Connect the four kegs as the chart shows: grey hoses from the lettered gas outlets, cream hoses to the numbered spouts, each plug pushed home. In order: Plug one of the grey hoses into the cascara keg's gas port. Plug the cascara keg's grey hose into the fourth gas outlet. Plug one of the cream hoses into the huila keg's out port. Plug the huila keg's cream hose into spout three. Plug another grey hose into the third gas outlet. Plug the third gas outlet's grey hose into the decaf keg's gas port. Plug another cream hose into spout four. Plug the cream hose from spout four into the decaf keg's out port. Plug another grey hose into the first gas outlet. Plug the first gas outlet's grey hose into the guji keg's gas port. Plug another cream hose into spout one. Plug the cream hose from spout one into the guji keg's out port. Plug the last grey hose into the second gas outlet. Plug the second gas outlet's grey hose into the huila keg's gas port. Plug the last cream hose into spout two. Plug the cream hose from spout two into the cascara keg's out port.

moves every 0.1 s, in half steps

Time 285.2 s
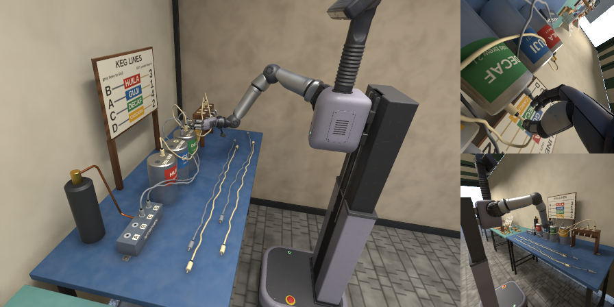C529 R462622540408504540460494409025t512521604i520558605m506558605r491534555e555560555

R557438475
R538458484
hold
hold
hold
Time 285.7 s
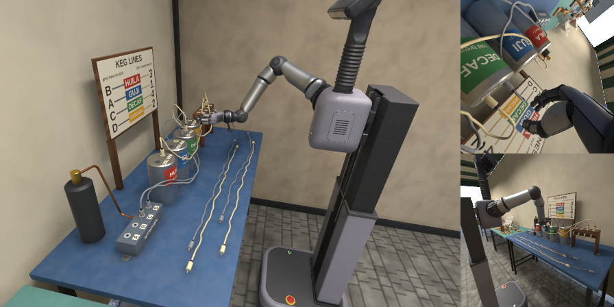C529 R469615537408504540460494409025t512521604i520558605m506558605r491534555e560553558

hold
R502498497
hold
Rt500503500i500497500m500497500
R505498494494504495500t501505499m500497499
R508498486486510492500t500502500m500498500
R517496475471520482500t500506499i500497499m500497499r500500499
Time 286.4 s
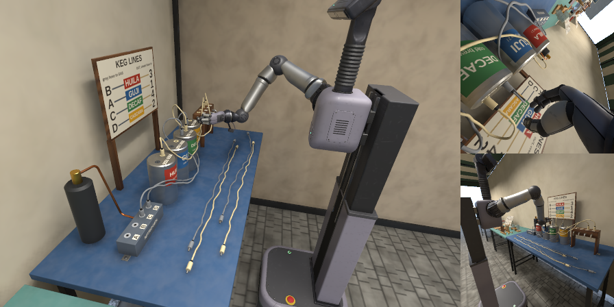C529 R470615536410508542457491410019t513524604i520555605m505555605r491534555e560552558

R522494464457528477500t500498500i500499500m500501500r500499500
R530494455448534470500t500499500i500501500m500500501
R535496451440538467500m500501501r500500501e509476495
R536494450437540464500i500501500e507472490
R536496450435542463500e506474489
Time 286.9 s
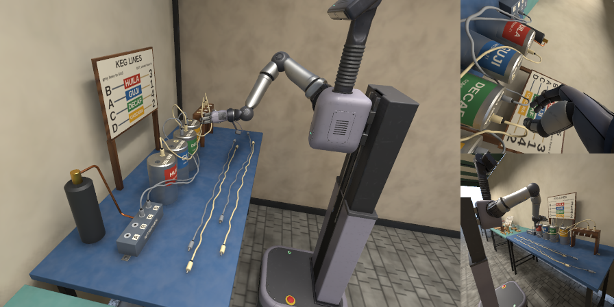C529 R475615528426541552435472430019t513524604i520555605m506555606r491534556e562548557

R535494451434544462500e504472488
R535496451434544462500
R535496451434544462500
R535496451435542463500
R534496453435542463500
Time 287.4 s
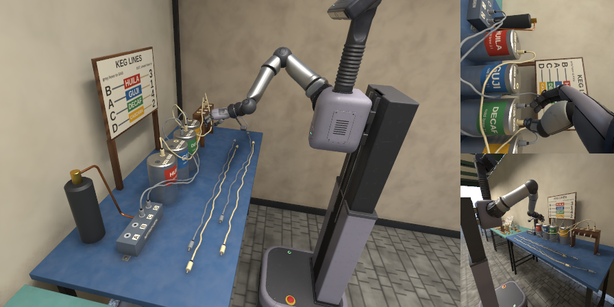C529 R482616519454578543412467466019t513524604i520555605m506555606r491534556e562543554

R535498454434542462500
R534498456434544462500
R533498457434544462500e509496505
R532498459437542464500
R530500460440538467500
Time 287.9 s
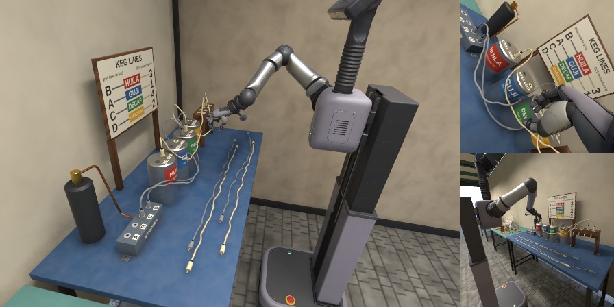C529 R489616510483598512402483505019t513524604i520555605m506555606r491534556e564541553

R527500468451532472500
R521500476463524479500
R512500484477514487500
hold
hold
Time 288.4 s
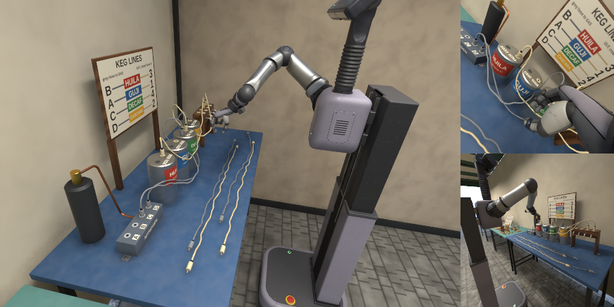C529 R493617506495600492402496520019t513524604i520555605m506555606r491534556e565541555

hold
hold
hold
B500505500
B500514500
B500525500
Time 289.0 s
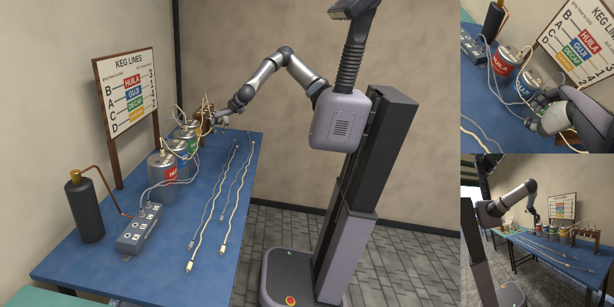C529 R493617504495599491402496520019t513524604i520555605m506555606r491534556e564542553

B500534500
B500543500
B500552500
B500559500
B500564500
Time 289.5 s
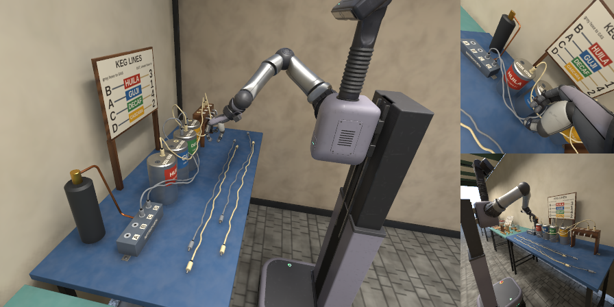C529 R488617481495600492402496520019t513524604i520555605m506555606r491534556e559542530

B500568500
B500570500
B500571500
B500571500
B500570500
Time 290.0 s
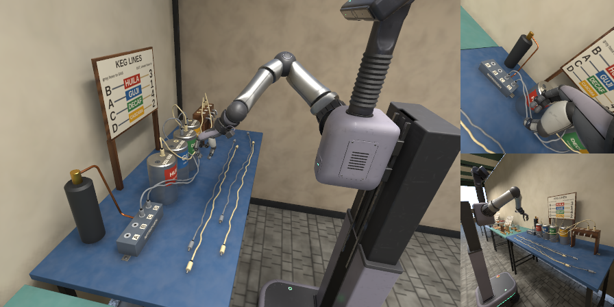C529 R480617445495600492402496520019t513524604i520555605m506555606r491534556e552542494

B500566500
B500561500
B500554500
B500546500
B500538500
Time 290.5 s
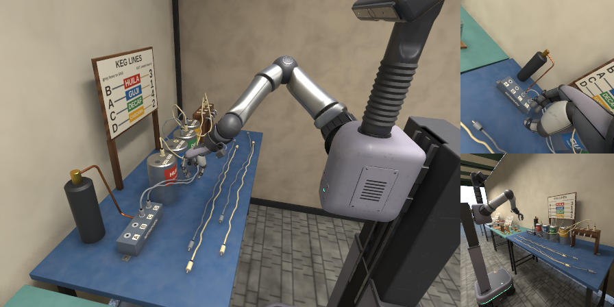C529 R474617415495600492402496520019t513524604i520555605m506555606r491534556e546542465

B500529500
B500519500
hold
hold
hold
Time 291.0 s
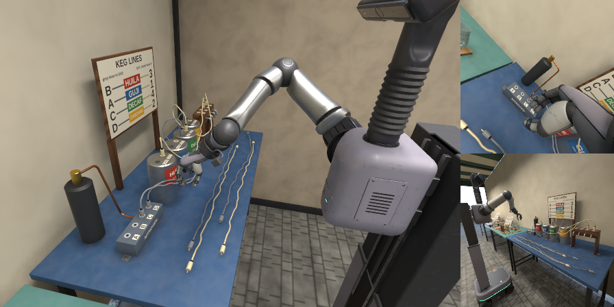C529 R472617406495600492402496520019t513524604i520555605m506555606r491534556e544542456

R502514501 B500501500
R501532496
R501564496
R502592501
R504620505
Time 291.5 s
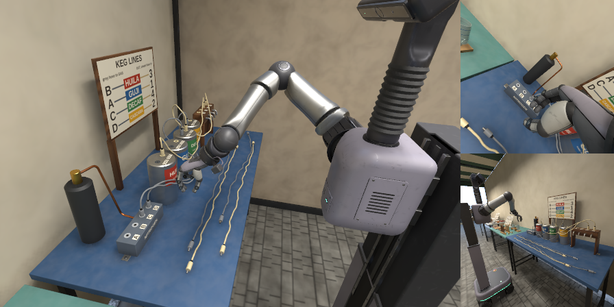C529 R472624407495600492402496520019t513524604i520555605m506555606r491534556e541545456

R504636505e454584500
R504644501e454596497
R504646501e458602496
R504642501e465600493
R503632502
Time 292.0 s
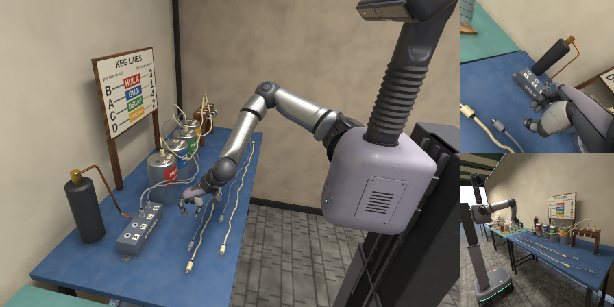C529 R472651408495600492402497520019t513524604i520555605m506555606r491534556e532562455

R503606502
R504578501
R503546500
hold
R501508498
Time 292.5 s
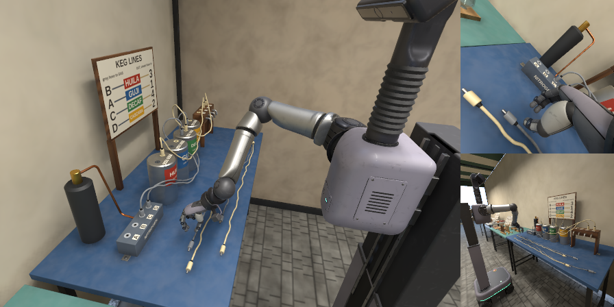C529 R473666408495600492402496520019t513524604i520555605m506555606r491534556e529573453

hold
hold
hold
R501510496
R501524496
R501546496500502500500
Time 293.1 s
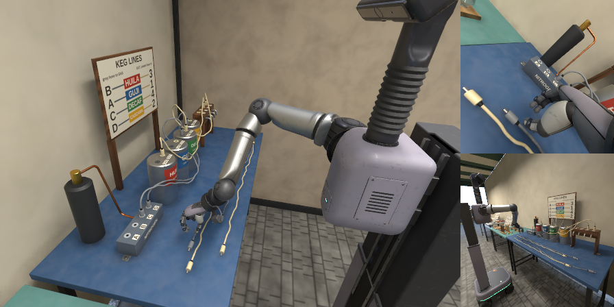C529 R473668408495600492402496520019t513524604i520555605m506555606r491534556e529574453

R501562496
R501564496
R501558496500502500500
R501546496
R501536498
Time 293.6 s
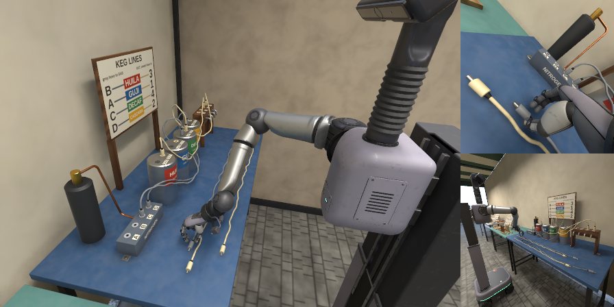C529 R473679408495600492402497522019t513524604i520555605m506555606r491534556e527582450

R502526497
R501516498
R501510498
hold
hold
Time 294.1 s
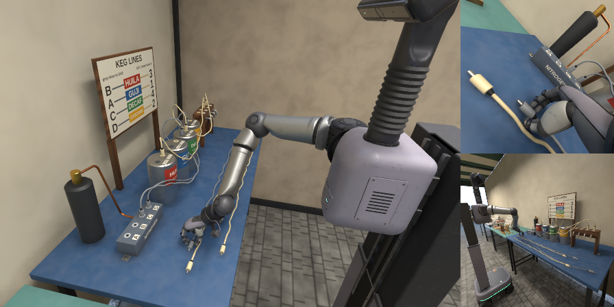C529 R472682408494599492402496522019t513524604i520555605m505555605r491534556e527585449

Rt500500501
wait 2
R501502498e503508502
R501498498t500504500i500496500m500496500
Rt500505500m500495500
Rt500506500i500496500m500494500
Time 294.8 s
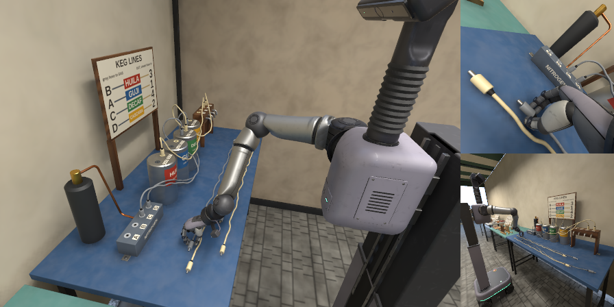C529 R473682408495600492402497522013t512526605i520553605m505552605r491534556e527585449

R501498498t500502500i500499500m500495500
Rt500500499i500500499m500494500
R501498498t500506498i500497499m500498499r500500499
Rt501513497i499495499m499497498r500500498
Rt502518494i499493498m499495496r500500497
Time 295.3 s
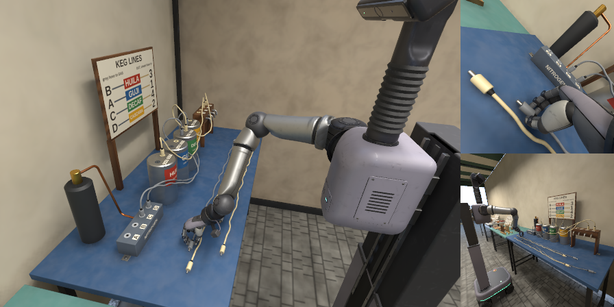C529 R473682408495600492402497522010t512529605i520552605m505550606r491534555e527585450

Rt502518494i499492498m499493496
Rm500492496r500500498
Rr500500498
Rr500500498
Rr500500498
hold
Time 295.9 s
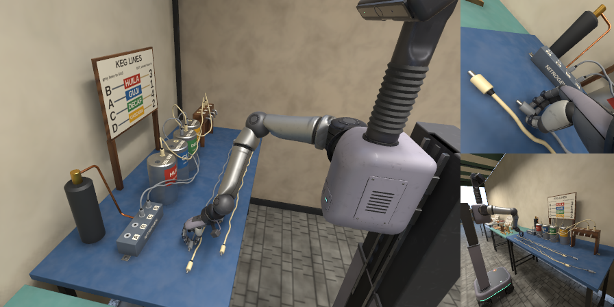C529 R473682408495600492402497522009t512529604i521552606m506550605r492534551e527585450

Rr500500498
hold
R501494498
R501486498r500501498
R499472494503498502500
R499458489508496506500
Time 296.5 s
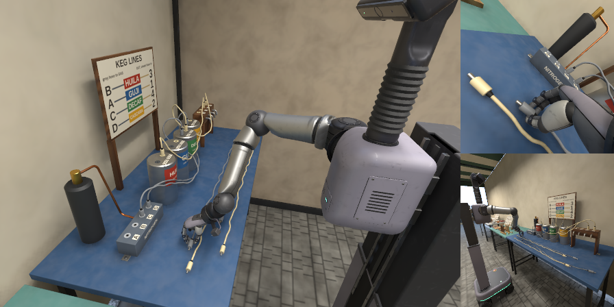C529 R473679407494600492402496521009t512529604i521552606m506550605r491535548e527583450

R497442475519488512500
R495428461529480518500r500501499
R493418447540472523500
R491412440546468528500e469456448
R489410436551466532500
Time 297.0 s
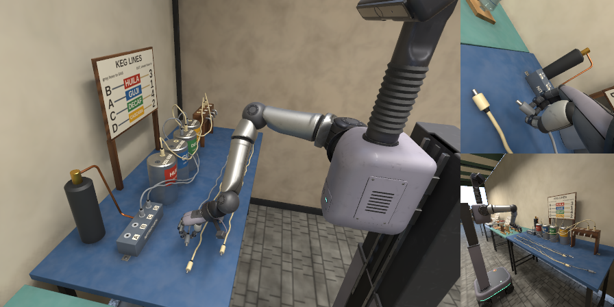C529 R471665400481597512402481504009t512529604i521552606m506550605r491536547e523575445

R486412436553466533500
R479420449552466535500
R468432463552464535500
R453444482552464535500
R444456497552464535500
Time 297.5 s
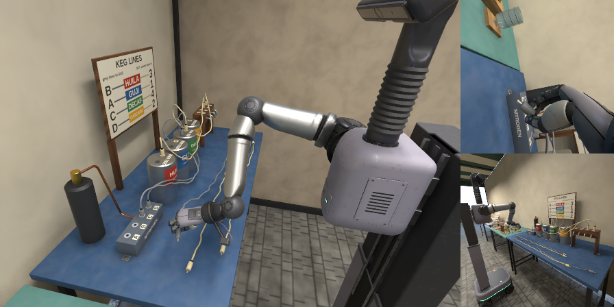C529 R464651393455582537411464472009t512529604i521552606m506550605r491536547e518567433

R437462507552464535500
R433466512550464536500e492492471
R432466513550464536500
R432468513550462536500
R428470515551462532500
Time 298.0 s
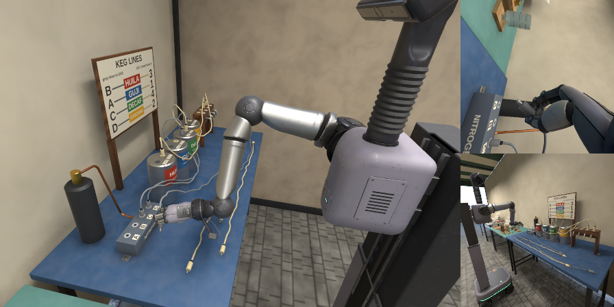C529 R450644397430554546431461439009t513529605i521552606m506550605r491536547e516565427

R421470515552462525500
R407472517552464517500
R397476516554464509500
R391478517553466500500
R392480516551468496500e495508476
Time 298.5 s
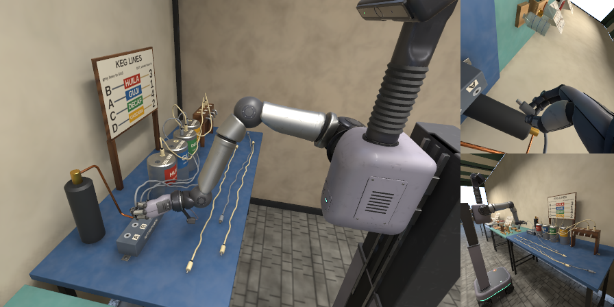C529 R431639400415532542451483414009t513529605i521552606m506550605r491536547e515564421

R410482512542474494500e495514484
R433488509531482496500
R461490505520490497500
R480494503
hold
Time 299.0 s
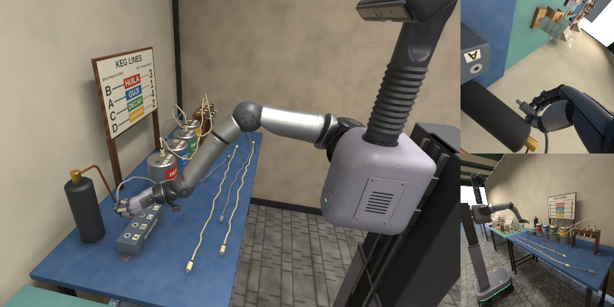C529 R419637402412527538460499408009t513529605i521552606m506549605r491536547e514566419

hold
hold
hold
R506522499501500506500
R508548499499500512500
R511580499501500518500
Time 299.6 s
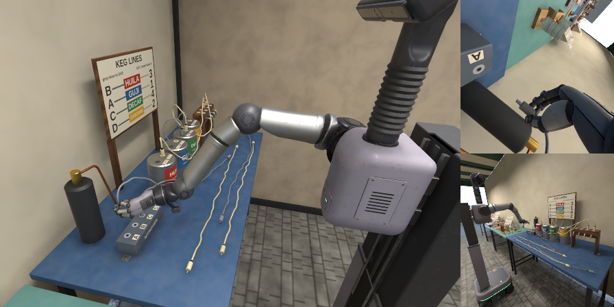C529 R420639402411526538460499408009t513529605i521552606m506550605r491536547e514569419

R512596497500500523500
R514598495500500523500
R514590495499500522500
R511566499501500516500
R508544499
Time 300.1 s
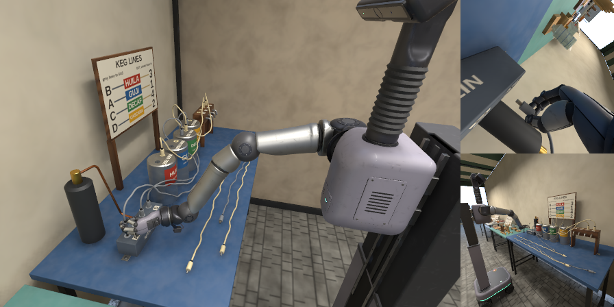C529 R421656402409513539460493408009t513529605i521552606m506550605r491536547e515591416

R506526499
R504518498
R501514498
R501512498
R501508498
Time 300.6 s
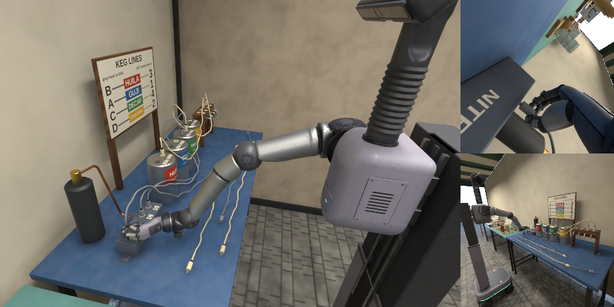C529 R422661402408512539461493408009t513529605i521552606m506550605r491536547e516597414

R503508500
hold
R501506498
hold
R501504498
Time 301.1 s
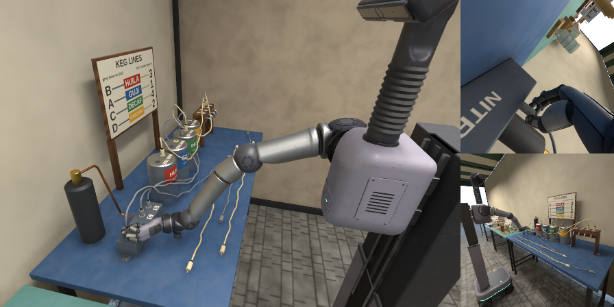C529 R422661402408511539461493408009t512529604i521552606m506550605r491536547e517598414

hold
hold
R503514502496500499500t502518493i498491497m499492496
R504524505493500502500t502519493i498490497m499491496
R504530508490502503500
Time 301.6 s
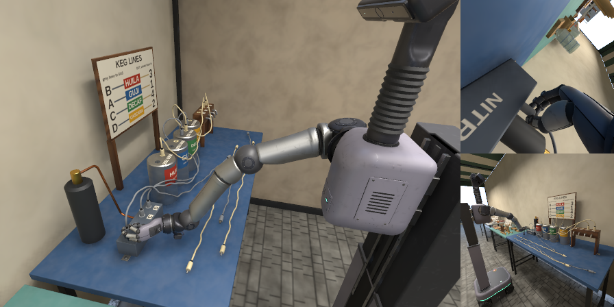C529 R422662402408511538461491408009t511530604i520552606m505550605r491536547e517600414

R504534508492502501500
R504534505493502500500
R504534505494500498500
R504534505
R505534506
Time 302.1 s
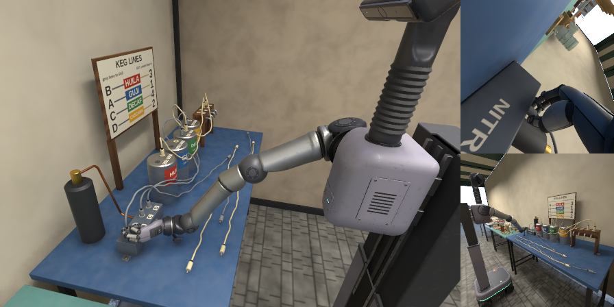C529 R421664403408509538461485409009t509531604i520553606m504551606r491536547e520607412

R505530506
R507526508
R507526508
hold
hold
R506512499505500494500
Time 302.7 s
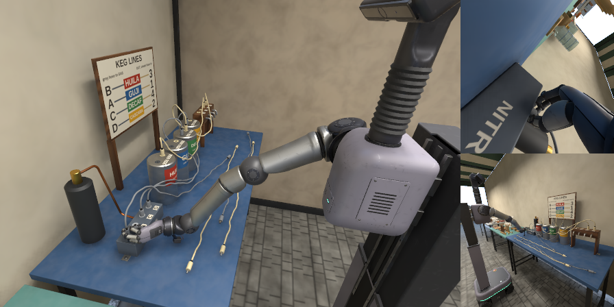C529 R421665403408510538461485409009t509532604i520554606m504552606r491536547e521608412

R503498492509500492500
R503492492512500491500
R503488492510500493500i498488496m500488495
Rt504511496i499492497m500492496r500500502
Rt502499499i499499498m501500498r500499504
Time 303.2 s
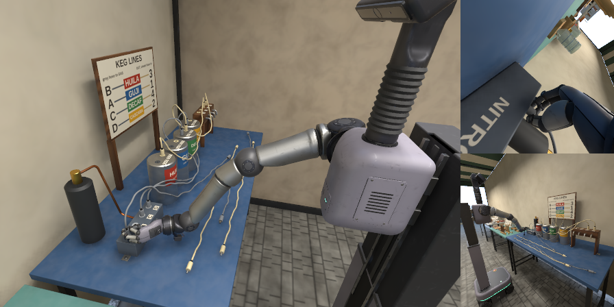C529 R421664402409512539460492409009t511531604i520553606m505551606r491536547e518601414

Rt501491500i500504499m501506499r500497506
Rt501491500m500507500r500498506
Rt500491500i500504500r500500505
Rt500496500i500502500r500500503
Rt500499500
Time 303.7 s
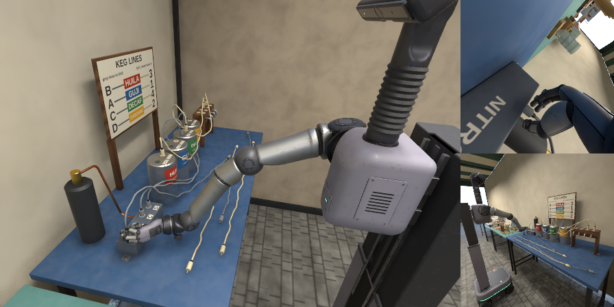C529 R422663402409512539460492409025t512520604i520558605m505558605r492534555e517600414

R504498498
R512498494
R522496491
R539490485e489462517
R554478479
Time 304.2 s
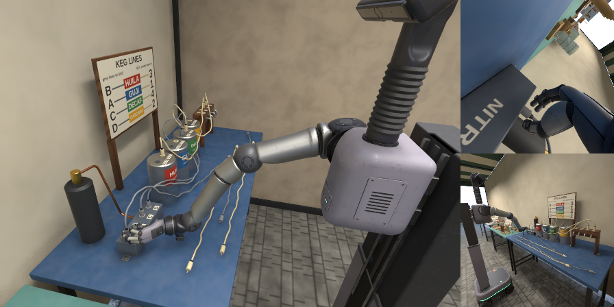C529 R424663401409512539460492409025t513521604i520558605m505558605r492533556e517597414

R568454474
R573434470
R569430472
R558438477
R539458485
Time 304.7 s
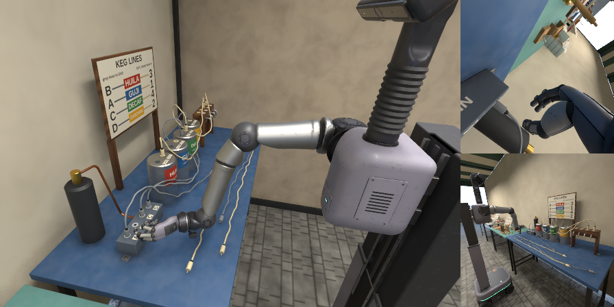C529 R437653396409512539460492409025t513521604i520558605m505558605r492533556e514580418

hold
hold
hold
hold
hold
R508492499495502494500t500501500m500499500
